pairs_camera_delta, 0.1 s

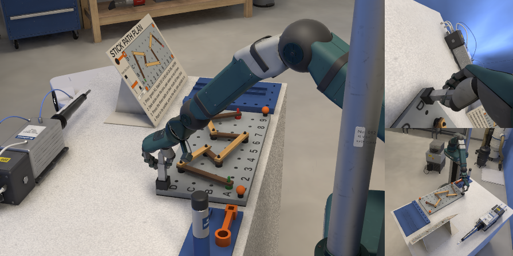R -84 97 1424, 10 63 77, -97 -12 23, 14, tips 15 31 124, 23 60 125, 7 61 125. Base. Camera 1774, -4 -87 -49

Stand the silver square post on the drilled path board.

position x=+0 y=+5 z=+3 grip=-14 thumb thumb_x=+2 thumb_y=+23 thumb_z=-9 index index_x=-2 index_y=-12 index_z=-4 middle middle_x=-1 middle_y=-11 middle_z=-5 | base forward=+0 left=+0 turn_left=+0.0
